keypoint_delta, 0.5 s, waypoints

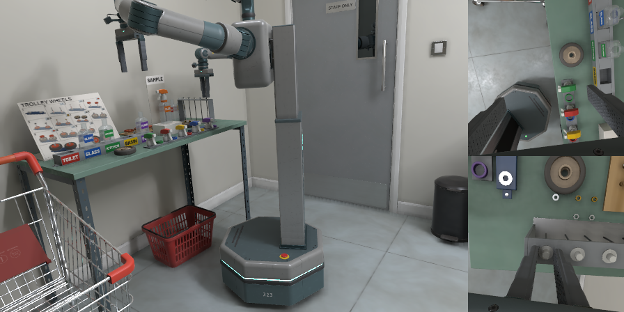R -195 207 2263, 0 100 0, -74 0 67, 25. L -429 4 1546, 0 100 0, -80 0 61, 128. Base. Camera 1222, -2 26 96, 100 8 0

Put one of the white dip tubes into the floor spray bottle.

R500506501486499509513499486 L500500500500500500500500500 B500500500
